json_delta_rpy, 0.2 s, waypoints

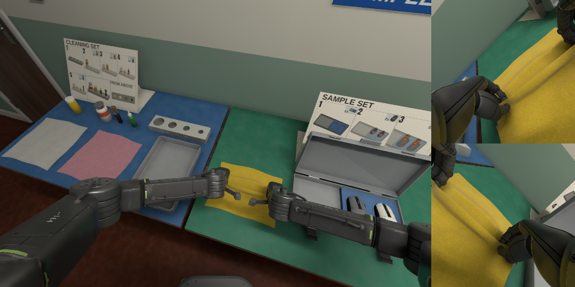R 423 -199 16, 0 0 -100, 96 -29 0, 1, tips 14 41 101, 18 53 104, 3 55 104, -11 52 102, -23 54 92. L 478 -32 17, 0 0 -100, -96 28 0, 0, tips 15 -38 102, 18 -50 104, 3 -44 105, -11 -43 102, -23 -44 92. Base. Head 0 52. Camera 129 -1 727, 61 0 -79, 0 -100 0

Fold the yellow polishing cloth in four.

{"right": {"position": {"x": -0.2, "y": 0.5, "z": 8.5}, "thumb": {"thumb_x": 0.9, "thumb_y": 4.7, "thumb_z": -1.6}, "index": {"index_x": -0.2, "index_y": -3.8, "index_z": -1.1}, "middle": {"middle_x": 0.0, "middle_y": -0.4, "middle_z": -0.2}, "ring": {"ring_x": 0.0, "ring_y": -0.1, "ring_z": 0.0}, "little": {"little_x": 0.0, "little_y": -0.1, "little_z": 0.0}}, "left": {"position": {"x": 0.0, "y": -0.7, "z": 8.5}, "thumb": {"thumb_x": -0.3, "thumb_y": -6.5, "thumb_z": -2.4}, "index": {"index_x": -0.3, "index_y": 5.9, "index_z": -2.0}, "middle": {"middle_x": 0.4, "middle_y": 3.3, "middle_z": -1.7}, "ring": {"ring_x": 0.0, "ring_y": 0.1, "ring_z": 0.0}, "little": {"little_x": 0.1, "little_y": 0.0, "little_z": 0.0}}, "base": {"forward": 0.0, "left": 0.1, "turn_left": 0.0}, "head": {"pan": -0.1, "tilt": 0.0}}
